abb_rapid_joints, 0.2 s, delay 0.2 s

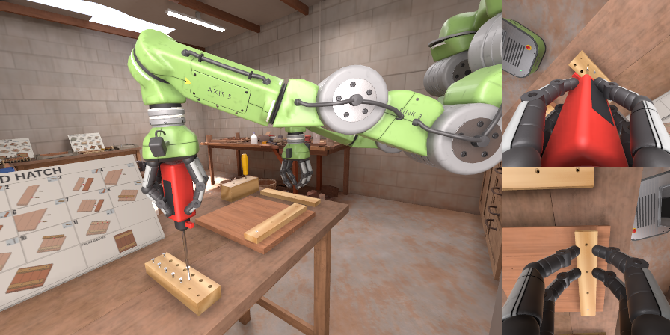R joints -16 -4 81 37 116 153 -34, 519 -69 124, 0 0 -100, -97 24 0, 15, tips 18 -16 146, 18 16 147, -18 16 147, -18 -16 147. L joints 22 38 61 13 121 148 -50, 603 403 210, 0 -2 -100, 85 53 -2, 18, tips 20 17 145, 18 -18 145, -18 -17 145, -18 18 145. Torso joints 685. Base. Camera 288 699 364, 46 -86 -21, -89 -46 -6
T_ROB_R: MoveAbsJ [-16.3,-3.7,81.3,37.3,115.6,152.9,-33.9], vmax, fine, tool0;
T_ROB_R: g_MoveTo 15.4;
T_ROB_R: Set_thumb [18.5,-15.5,146.4];
T_ROB_R: Set_index [18.4,15.8,146.6];
T_ROB_R: Set_middle [-18.4,15.7,146.5];
T_ROB_R: Set_ring [-18.4,-15.8,146.6];
T_ROB_L: MoveAbsJ [22.0,38.2,61.5,12.7,120.9,148.1,-50.1], vmax, fine, tool0;
T_ROB_L: g_MoveTo 18.3;
T_ROB_L: Set_thumb [19.9,16.7,144.8];
T_ROB_L: Set_index [18.4,-17.6,145.1];
T_ROB_L: Set_middle [-18.4,-16.8,145.0];
T_ROB_L: Set_ring [-18.4,17.8,145.0];
Set_torso [684.7];
Set_base [0.0,0.0,0.0];

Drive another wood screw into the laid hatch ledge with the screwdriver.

T_ROB_R: MoveAbsJ [-16.3,-3.8,81.6,37.1,115.5,153.1,-34.1], vmax, fine, tool0;
T_ROB_R: g_MoveTo 15.1;
T_ROB_R: Set_index [18.4,16.4,147.0];
T_ROB_R: Set_middle [-18.4,15.9,146.8];
T_ROB_R: Set_ring [-18.4,-15.7,146.5];
T_ROB_L: MoveAbsJ [14.6,29.5,75.9,10.7,112.2,158.3,-51.5], vmax, fine, tool0;
T_ROB_L: g_MoveTo 3.6;
T_ROB_L: Set_thumb [17.6,-13.9,127.2];
T_ROB_L: Set_index [22.4,26.5,115.2];
T_ROB_L: Set_middle [-18.4,25.9,116.1];
T_ROB_L: Set_ring [-18.4,-25.0,117.1];
Set_torso [683.4];
Set_base [-0.1,-0.1,0.0];
